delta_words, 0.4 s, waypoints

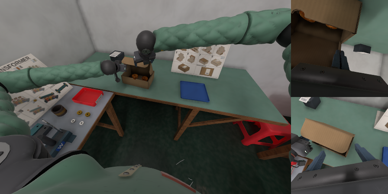R -10 321 582, -6 79 61, 96 -11 25, 94. L -165 411 682, 25 48 84, -96 3 27, 2. Base. Camera 546, 0 75 67, 100 0 0

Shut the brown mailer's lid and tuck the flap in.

R left 9 up 12 away 15 tipnear 11 ccw 15 tipright 3 L up 1 tipaway 1 close 2 B500500500
